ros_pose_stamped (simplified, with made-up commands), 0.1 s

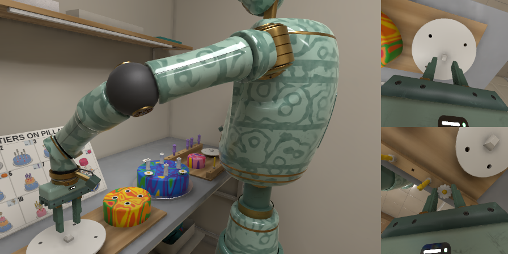R 143 -503 861, 12 9 -99, 50 -87 -2, 32. L 487 365 895, 0 0 -100, 27 96 0, 36. Base. Camera 55 821 1292, 24 -95 -21, -97 -26 6
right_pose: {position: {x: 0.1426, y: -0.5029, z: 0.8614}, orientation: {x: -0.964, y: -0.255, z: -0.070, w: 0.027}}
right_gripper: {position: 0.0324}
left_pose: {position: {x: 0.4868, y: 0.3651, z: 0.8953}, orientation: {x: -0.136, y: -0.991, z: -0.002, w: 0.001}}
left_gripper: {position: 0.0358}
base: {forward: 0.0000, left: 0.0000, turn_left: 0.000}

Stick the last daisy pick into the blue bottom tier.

right_pose: {position: {x: 0.1429, y: -0.5030, z: 0.8860}, orientation: {x: -0.964, y: -0.255, z: -0.070, w: 0.029}}
right_gripper: {position: 0.0265}
left_pose: {position: {x: 0.4871, y: 0.3653, z: 0.8952}, orientation: {x: -0.136, y: -0.991, z: -0.002, w: 0.001}}
base: {forward: 0.0003, left: 0.0000, turn_left: 0.000}
